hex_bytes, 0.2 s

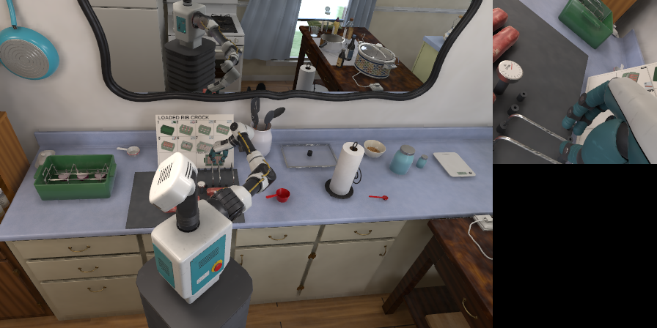R -64 1179 1331, -16 99 -1, -98 -16 -9, 13, tips 15 33 125, 24 61 126, 6 61 126, -10 40 66, -21 40 59. Base. Camera 1312, 5 66 75, 100 -7 0

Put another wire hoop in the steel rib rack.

80478A9197E48097E6DCF800800800800800800800800800800800800800800800800800800
